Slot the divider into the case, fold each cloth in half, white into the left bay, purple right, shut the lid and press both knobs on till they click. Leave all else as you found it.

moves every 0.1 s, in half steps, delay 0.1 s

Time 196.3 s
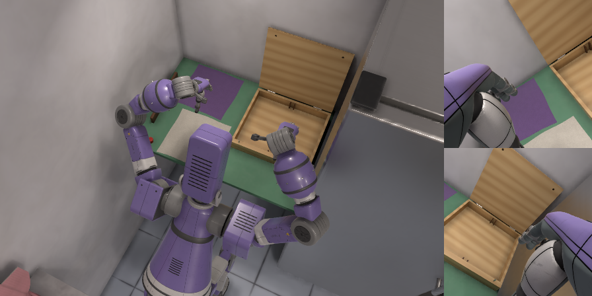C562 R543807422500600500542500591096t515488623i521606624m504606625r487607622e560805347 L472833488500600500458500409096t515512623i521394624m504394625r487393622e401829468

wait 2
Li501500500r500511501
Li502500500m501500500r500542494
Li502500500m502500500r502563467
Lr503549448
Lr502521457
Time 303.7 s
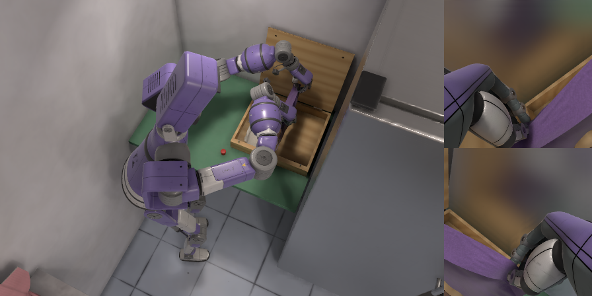C562 R556855476502600508597501474000t517541623i523556625m506555624r490543556e525808403 L577862521503600508410500543000t516461623i523449625m506449624r490457556e486839530

hold
hold
hold
hold
hold
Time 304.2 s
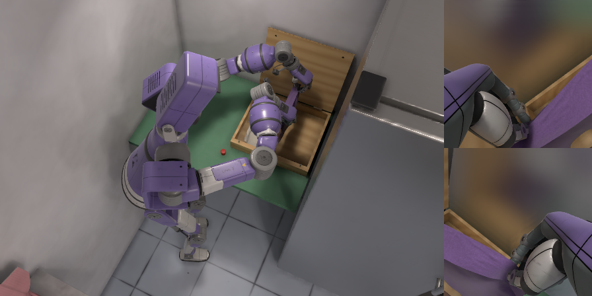C562 R556855476502600508597501474000t517541623i523556625m506555624r490543556e525808403 L577862521503600508410500543000t516461623i523449625m506449624r490457556e486839530

hold
hold
hold
hold
hold
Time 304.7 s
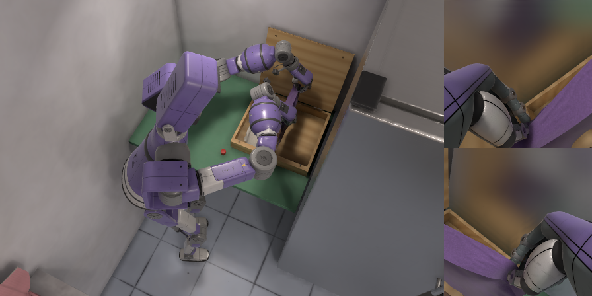C562 R556855476502600508597501474000t517541623i523556625m506555624r490543556e525808403 L577862521503600508410500543000t516461623i523449625m506449624r490457556e486839530

hold
hold
hold
hold
hold
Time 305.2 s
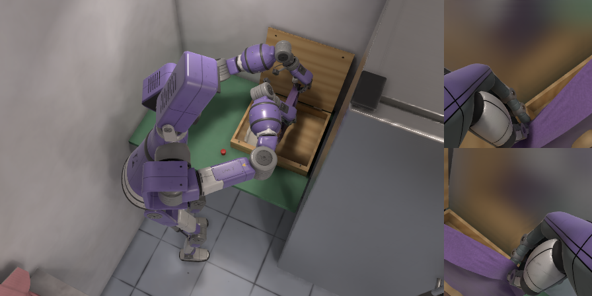C562 R556855476502600508597501474000t517541623i523556625m506555624r490543556e525808403 L577862521503600508410500543000t516461623i523449625m506449624r490457556e486839530

R498516501500502500500 L499518503
R495534503500504500500 L498534504
R494548506502506499500 L496548505
R498546504501506497500 L499546503501500497500
R513538494 L511540495
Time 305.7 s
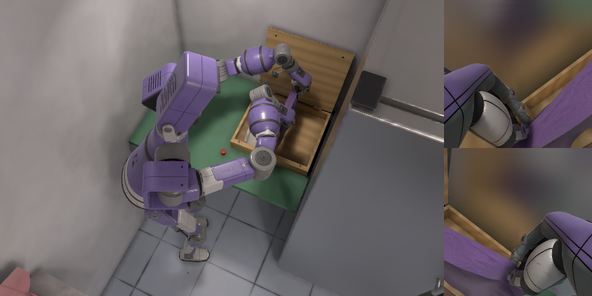C562 R555861477502600508596500472000t517541623i523556625m506555624r490543556e524811404 L577868522503600508410500543000t516461623i523449625m506449624r490457556e485841530

R525530487500502496500 L524530489500500496500
R534526483498502494500 L532524484498500494500
R535526484497500495500 L535526484497500495500
R537528483497500495500e499522491 L537530483496500493500
R540534481497500492500e496528491 L541534483495500492500
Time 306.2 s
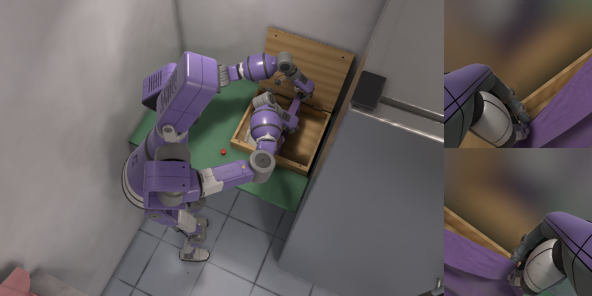C562 R563870473506600507595496470000t517541623i523556625m506555624r490543556e524817403 L584877518507600506410504543000t516461623i523449625m506449624r490457556e489845524

R542538480496500491500e495532492 L542538480495500492500
R544538479495500489500e492534495 L544538479495500492500
R543544477495500489500e491534497 L544544479495500492500
R544542479495500489500e491528501 L543542482495500489500
R540542481495500489500e486532504 L541540483494500487500
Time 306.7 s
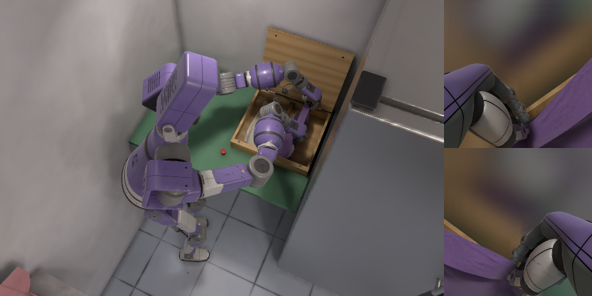C562 R574880468515599503594487470000t517541623i523556625m506555624r490543556e521825402 L595887513514599500410513542000t516461623i523449625m506449624r490457556e496846515

R537546483495500489500e485536507 L537546483494500490500
R532538484495500489500 L534536486494500490500
R526534488496500491500 L526536488497500492500
R521530491497500492500 L521530491498500494500
R515528493e484526508 L516528495498500494500
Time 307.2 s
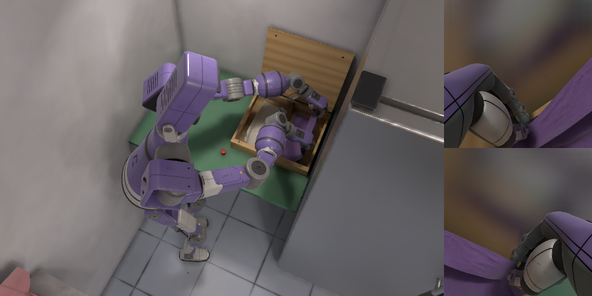C562 R583890464523597498593477471000t517541623i523556625m506555624r490543556e518831405 L604897509522597496412522542000t516461623i523449625m506449624r490457556e503844507

R507518496 L508518497
hold
R500500500501500497500
hold
hold
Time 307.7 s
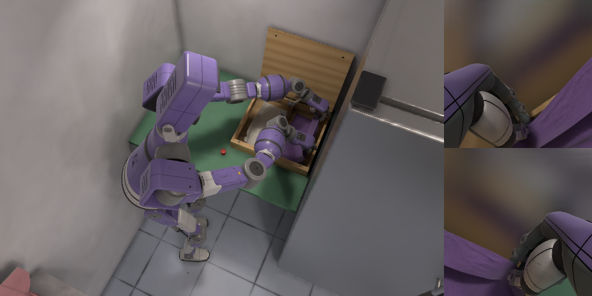C562 R584893463525597498593476471000t517541623i523556625m506555624r490543556e517834405 L606900508525597495412525542000t516461623i523449625m506449624r490457556e505843505

hold
R500506500504498502500 L500506500504494502500
R499514498508498505500 L500514500508490502500
R496522498510496508500 L497522499511488502500
R494528502511496510500 L496522500511486502500
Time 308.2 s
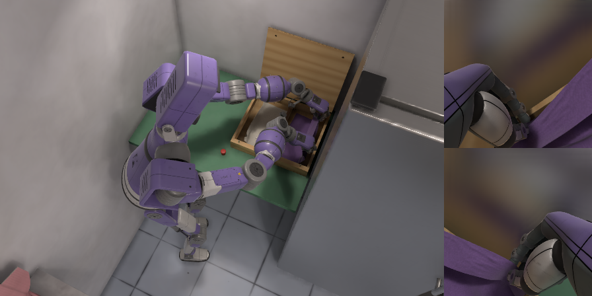C562 R584894463523597501593478471000t517541623i523556625m506555624r490543556e517834404 L606902508524597498411522539000t516461623i523449625m506449624r490457556e504845505

R485532507508498509500 L492522503509490503500
R474536512505500508500 L485524507507496507500
R468538516505500508500 L482524509504500509500
R468536516503500508500 L480524510504500509500
R465536516504498509500 L479522509505500511500
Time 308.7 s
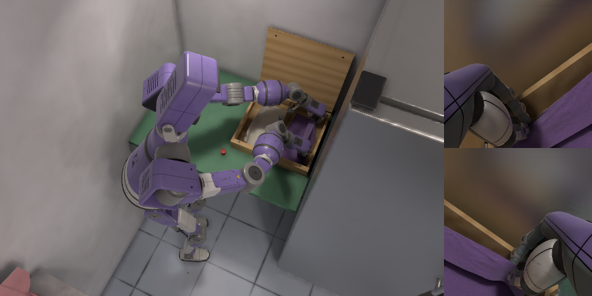C562 R578904466515599508595488471000t517541623i523556625m506555624r490543556e514840404 L602908510518598507407514534000t516461623i523449625m506449624r490457556e501848505

R466534514504498509500 L481518507504500514500
R470530512502500511500 L484514508503500512500
R474528512501500509500 L487514506504500509500
R482526509502500506500 L490516506503500508500
R492524505503500505500 L494516502502500506500
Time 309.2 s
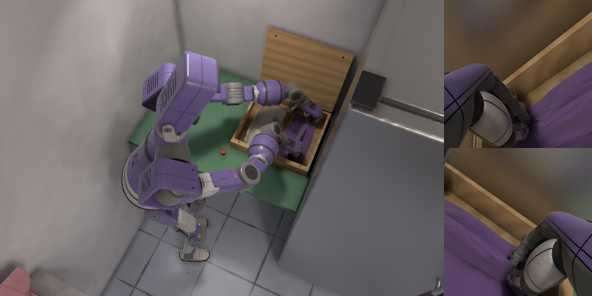C562 R570913470507599510596497472000t517541623i523556625m506555624r490543556e510843407 L597913512508599511406504535000t516461623i523449625m506449624r490457556e502847505

R497514502 L496512500
L500506500501500502500
L500500500
hold
hold
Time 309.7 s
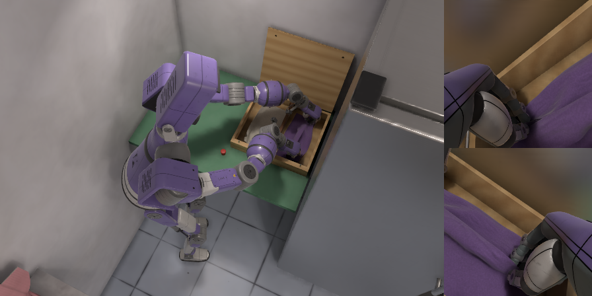C562 R569915470505599512596499472000t517541623i523556625m506555624r490543556e510844408 L597915512506599511406501535000t516461623i523449625m506449624r490457556e503846504

hold
R503500498499500498500t500507497 L501500502499500498500t500492498
R508500495498500497500t499502499i500499499m500500499r500499502 L501498502t500497499i500500499m500499499r500501502
R511498495498500497500t499491501i500507500m500509501r500498506 L500498500500500496500t499507501i500490501m500489501r500501505
R511498495498500497500t499484502i500513501m500514501r500499507 L500498500500500496500t499514502i500484501m500483501r500502508
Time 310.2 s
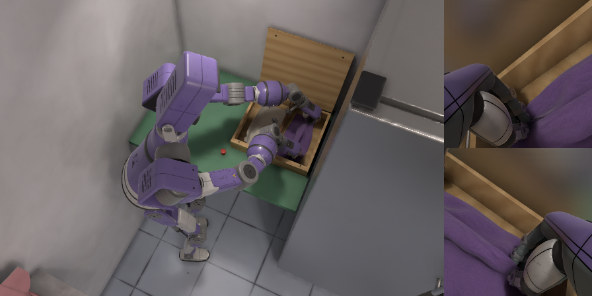C562 R570915469506599511596497472000t516541623i523556625m506555624r490542557e510843408 L597915512507599511406502535000t516460623i524447625m506447624r490457557e503846504

R509498496500500496500t499485502i500512501m500512501r500500507 L498500501498500497500t499515502i500485501m500485501r500502507
R511500495500500496500i500507500r500499505 L500498500498500497500i500490500r500501505
R511500495498500497500 L500498500500500496500i500494500
R511498495498500497500m500501500 L500498500500500496500t500501500r500500501
R509498496500500496500 L498500501498500497500
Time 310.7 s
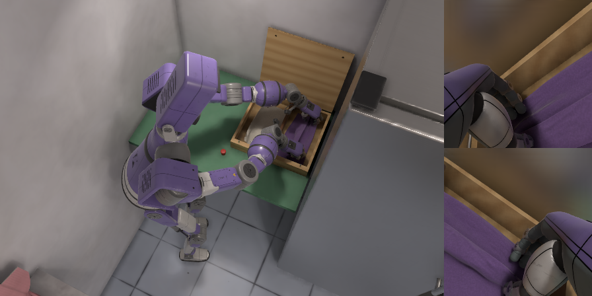C562 R573914468510599509596493472029t515525625i523569625m506569625r490540566e510843408 L597914512511599510406506535030t515476625i523430625m506431625r490459566e500848505

R510498494500500496500 L497500499498500497500i501498500
R507500496 Li501499500
hold
Li500502500
hold
hold
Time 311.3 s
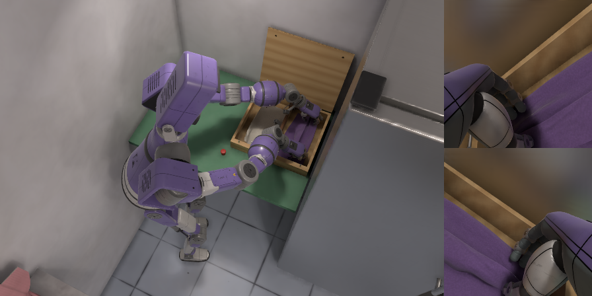C562 R575914467512599509596491472030t515525625i523569625m506569625r490540566e510843408 L596914512512599509407509535031t515476625i524430625m506431625r490459566e499850506

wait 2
R502504499 L502504499
R503508498 L502508499
R504508500 L502508499502502499500
L501506502
R500504500 L501506502500500500500
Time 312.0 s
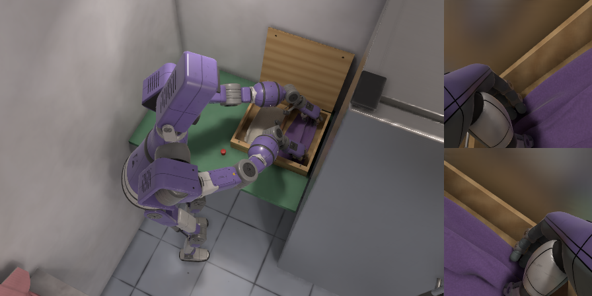C562 R576915467512599509596491472030t515524625i523569625m506569625r490540566e509843409 L597915512513599510407509535030t515476625i524431625m506431625r490459566e500849505

hold
L500504500
hold
hold
Rt500497499i500502500m500502500 Lt500502500i499497501m500498500
R497502502t500491499i500508500m500507500 L497502502t500508499i499490500m500492500
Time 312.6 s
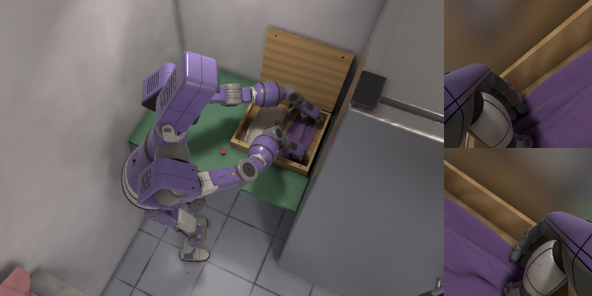C562 R575915467512599509596491472030t515525624i523569625m506569625r490540566e509843409 L597915512513599510407509535030t515476625i524431625m506431625r490459566e500849505

R491500504t501483499i500512500m500512500 L493500504t500515499i499484500m500488500
R487500506t501483500 L489500505t500517499i500484499
R485502507t500487500 L489502505t500513500i501494500
R485504507t500492500 L489504505i501501500
R487504506 L490506506t500502500i500501500m500501500
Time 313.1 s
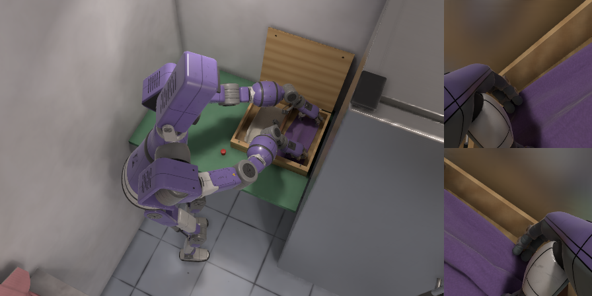C562 R573915468512599509596491472058t516509624i524581625m506582625r490540566e509844409 L595915513513599510407509535060t515492624i523415625m506418625r490459566e497851507

R487504506t499497500i500499500m500499500 L490506506t501488500i500505500m500505499r500500499
R485506507t499507501i500497500m500497500r500500499 L490506506t502479499i499509500m500510498r500500497
R485506507t500515500i500493500m500494499r500500497 L489506505t501479498i500509499m500509498
R487506509t501516499i500492499m500492498 L491506504t501486499r500500497
R489504505t501510499m500494499r500500497 L491504504t500495500i500504500m500504501r500500497
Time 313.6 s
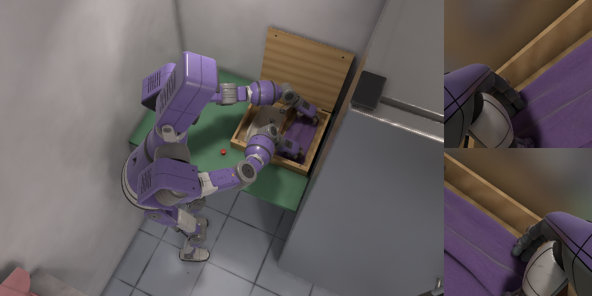C562 R569915470511599509596492472045t514517624i524576625m506577625r490540564e508845409 L592916514512599510407508535032t515474623i523425625m506428623r490459563e494853509

R489504505t501491501i500507500m500506501r500500503 L493502504t500500501
R489502505t500485501i500509501r500500503 L492504505t500502501r500500497
R487504509t499483501m500507501 L492504505i500502500m500502500r500499498
R490506506t499486500 L492504503
Rt499487500 Lr500500501
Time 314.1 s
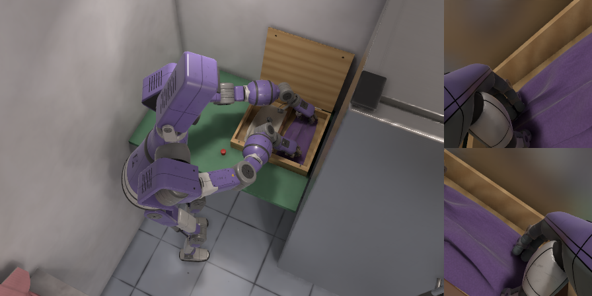C562 R566915472512599509595491472051t516515624i524582625m506581625r490540566e507845409 L590916515513599510407509535024t516469623i523429625m506432624r490459559e492854510

L498504501t500505501r500500502
Rt499489501 Lr500500503
hold
Lr500501502
Lm500500501
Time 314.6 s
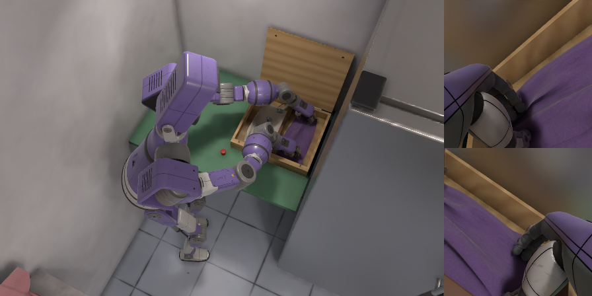C562 R566915472511599509596492472057t515510625i524582625m506582625r490540566e508845409 L590916515513599509407509535024t515469623i523429625m506432624r490459563e491854510

Rt499492499 Lr500500501
Rt499493499 Lr500500501
Lm500501500
Lr500500501
Rt498494500
Rt498495500
hold
R497506499
R497484499t498496500 L500482500t499506501m500499500
R501450497 L500452500t499509501i501498500m500496500r500500501
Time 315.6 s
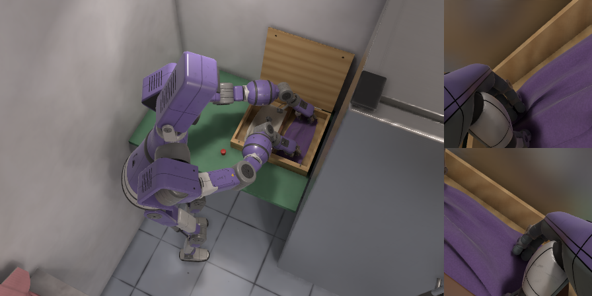C562 R566915472511599509596492472058t515509624i524582625m506582625r490540566e508846408 L590916515513599509407509535024t515470623i523429625m506433625r490459564e491854511

R504418495t500501500 L502418499501498497500t500508501i501497500m500493500r500500502
R501410487500498500500t501504500e536472460 L499402498500496496500m500494500
R493422471498496501500t501505500e536476446 L491400501499488491500
R487440451497492502500e533484429 L482400505502478484500
R483460437498490504500 L474412505503470482500t500501500
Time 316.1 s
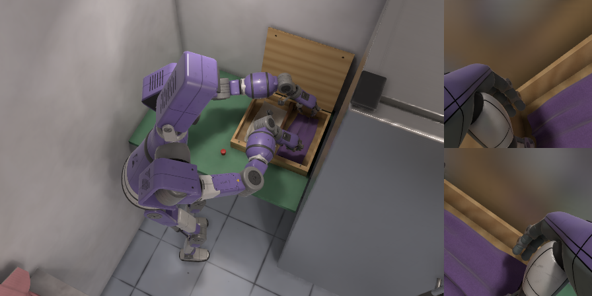C562 R566897469512599509596491473057t514510624i524582625m506582625r490540566e515841399 L590896516516598510406512531039t515480624i524426625m506426625r490459566e486853517

R483468433498490504500 L475414506503468479500
R481474434496490505500 L475420506502468477500
R481476434495490503500 L474420507502468477500
R480476432497490502500e507486422 L475420509502468477500
R480478432497490502500e505484423 L477422512502468477500
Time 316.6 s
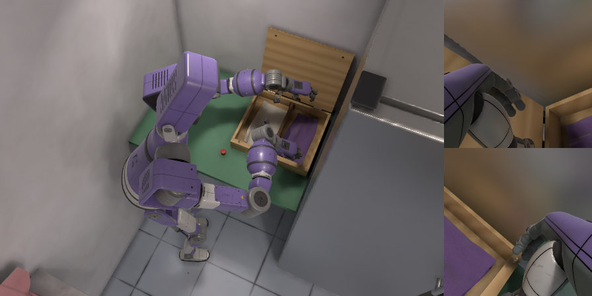C562 R560888450508599507598493483056t514511624i524582625m506582625r490540566e519839374 L583871518532593520405532502040t515481624i524426625m506426625r490459566e474859519

R480480432496490505500e499484425 L479422516502468477500
R481482434496490505500e494486428 L481426519503468479500
R483482433498488504500e490482426 L483422525505468478500
R481486434498488504500 L486428526503468479500
R480486432495490503500 L486426530503468479500
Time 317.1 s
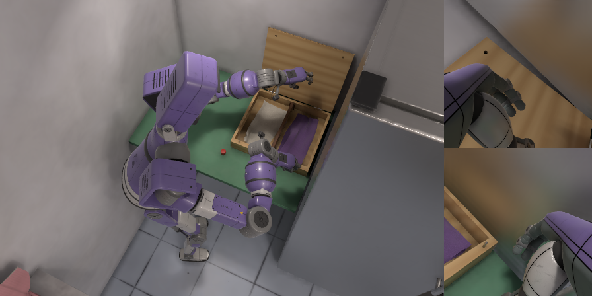C562 R555882432505600505600495493056t514511624i524582625m506582625r490540566e517835354 L578850524543584533417551477040t515481624i524426625m506426625r490459566e475861515

R480486432495490503500 L488426534505468478500
R480490432497490502500 L491426537505468478500
R481490434498490504500e474476431 L491428537503468479500
R480492432496490505500e470472431 L492426539502466477500
R481492434496490505500e465472435 L493430540504468476500
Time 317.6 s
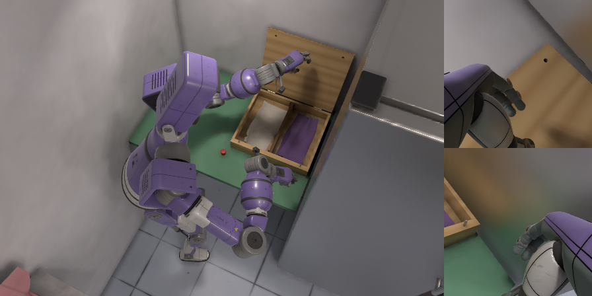C562 R549879415503600503600497502056t514511624i524582625m506582625r490540566e511829336 L575830533547574548439566457040t515481624i524426625m506426625r490459566e483860510

R483492440497490502500e463476438 L495434541505470478500
R484494446497492502500e466478448 L497446535504474483500
R486496457497494502500 L497454528503478486500
R491496468498494501500 L497464521502484489500
R495498482 L499480513501490494500
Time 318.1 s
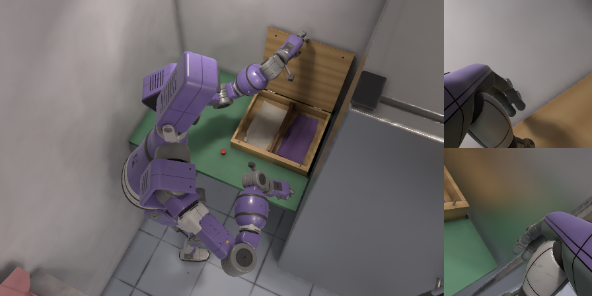C562 R545877401501600500599499510056t514511624i524582625m506582625r490540566e502824323 L574814543546565560462576447040t515481624i524426625m506426625r490459566e491856508

hold
R499500498
L500502500
hold
L503512508
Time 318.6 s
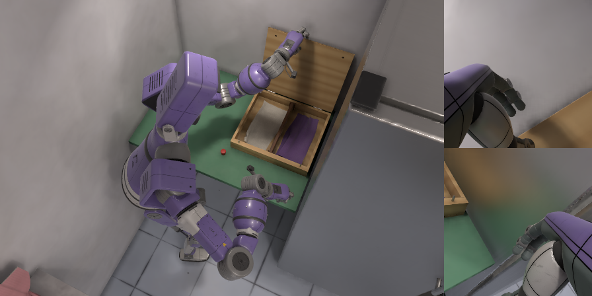C562 R544877399501600500599500511056t514511624i524582625m506582625r490540566e501824322 L574813544545564562465576446040t515481624i524426625m506426625r490459566e492855508

L508526516
L510534520
L509532518501500497500
L505530511
L500528504
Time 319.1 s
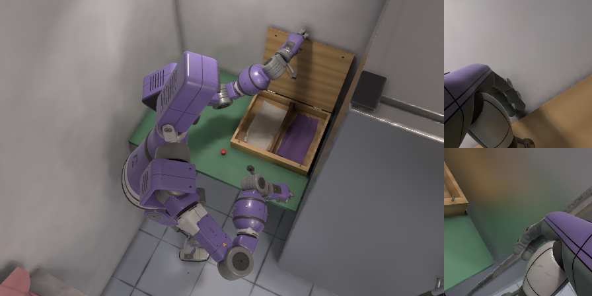C562 R544877399500600500599500511056t514511624i524582625m506582625r490540566e501824322 L576819548545564562466577446040t515481624i524426625m506426625r490459566e489857509

L500522500
L500514500
hold
L502508503i499502501m500504500
L502506503m500505500
Li499503500
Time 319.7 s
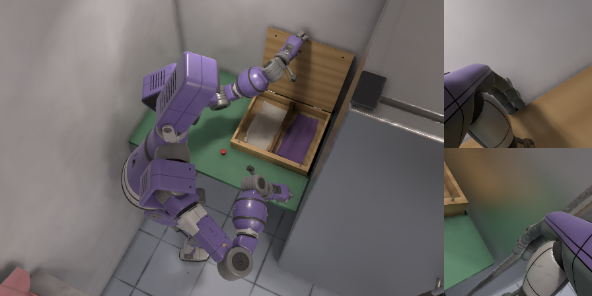C562 R544877399500600500599500511056t514511624i524582625m506582625r490540566e501824322 L576822548546563563466578447043t515481624i524424625m506422625r490459566e487859508

L500506496m500505499
L497506488m500506499
L493504481497500502500
L488502474i500502500m499508499
L488502470497500502500i501500500m499509498
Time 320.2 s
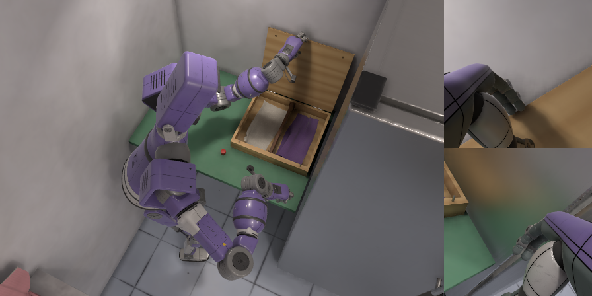C562 R544877399500600500599500511056t514511624i524582625m506582625r490540566e501824322 L574822545546564562466577446042t515481624i523427625m507422626r490459566e487860507

L489502472i500499500m499510498
L489504472496500505500m500511497
L487504473i500499500
L489504472m500512497
L490506473497498502500m499512497
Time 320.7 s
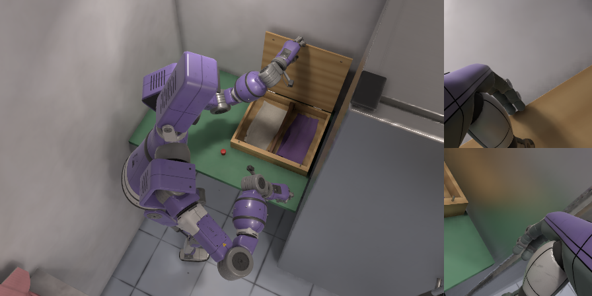C562 R544877399500600500599500511056t514511624i524582625m506582625r490540566e501824322 L571821538545565561465576445042t515481624i524426625m507422626r490459566e487861504

L493506481m499512497
L497506492497500502500m499513497
hold
R501500502 L501508502
Lm499512497
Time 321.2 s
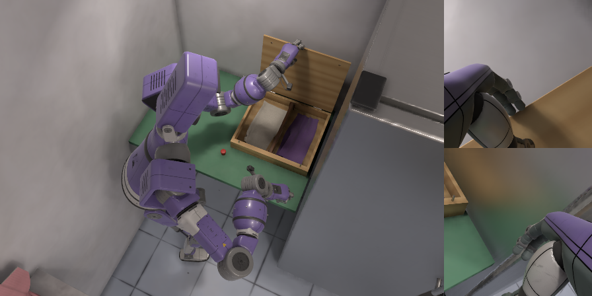C562 R544877399500600500599500511056t514511624i524582625m506582625r490540566e501824322 L570820535545565561465576445041t515481624i524426625m507424625r490459566e487862502

L503502505
L506490513495500503500m499513497
L509490521
L510496527497498502500m499507498
L509510521m500502499
L506524513m500499500
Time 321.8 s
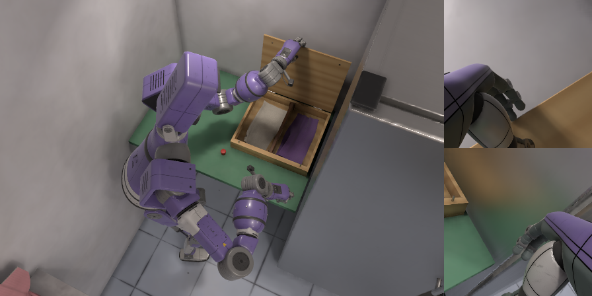C562 R544877399500600500599500511056t514511624i524582625m506582625r490540566e501824322 L571818538544567560464574444036t515481624i524426625m506434623r490459566e490859503

L498534494m500499501
L494536473495500503500m500501501
L489534453
L483530440493500504500m500514498e489520472
L475532424492502505500m501520497e487522465
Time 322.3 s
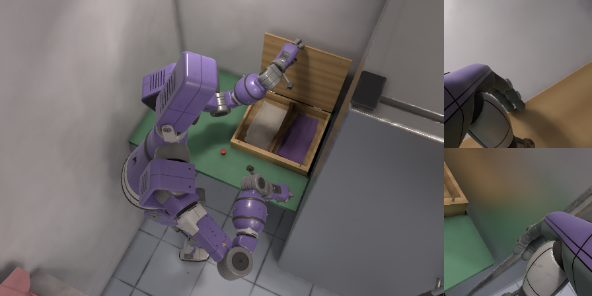C562 R544877399501600500599499511056t514511624i524582625m506582625r490540566e501824322 L569822534543566561465575443047t515481624i524425625m505412627r490459566e487863500

L469536415m501525496e486524457
L468544409m501529495e480528451
L468552406491500508500m501532493e479522468
L470562410m501535492e476518477
L473574413m500536491e469524470
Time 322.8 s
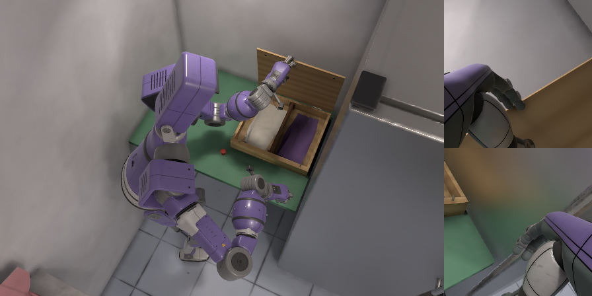C562 R544877398501600500599499511056t514511624i524582625m506582625r490540566e501823322 L558826511544566562467575443047t515481624i524425625m506413625r490459566e482868491

L477584420m500535492e461530458
L480594428m499531494
L482602438m499526497
L479582442i500496501m500498504
L468574428m501481507
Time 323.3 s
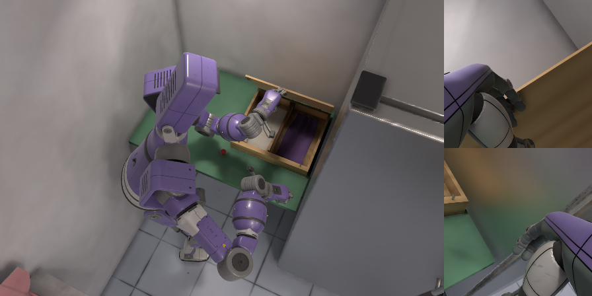C562 R545877399500600500599500511056t514511624i524582625m506582625r490540566e501824322 L550845491542569559464572441028t515481624i524426625m506449618r490459566e470875482

L467576431i500499500m500478506e453514475
L473584439i500501499m500482503e455510482
L478590448m500488502e456508483
L479592452m500493501e459506481
L480592458500498500500e466506484
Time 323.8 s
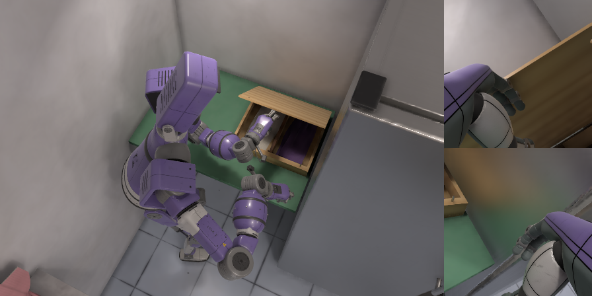C562 R545877399501600500599499511056t514511624i524582625m506582625r490540566e501823322 L543866474542570558464572440042t515481624i524426625m506422626r490459566e458878476

L482586464m500499500
L487576473498500501500m500501500
L489566479m500502500
L492556484m500502500
L494546487m500502500
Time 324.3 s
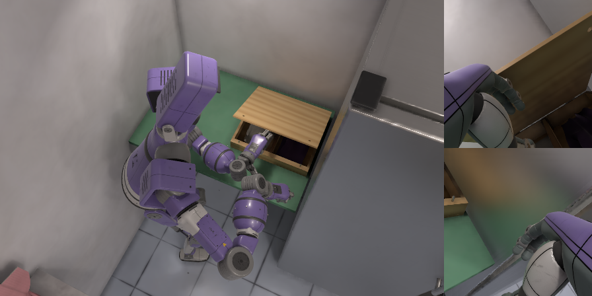C562 R544877399501600500599499511056t514511624i524582625m506582625r490540566e501823322 L538886466541570559464572440042t515481624i524426625m506423626r490459566e453879473

L496540491
L496534493m500501500
L497530495
L498524497
L499520498m500500499
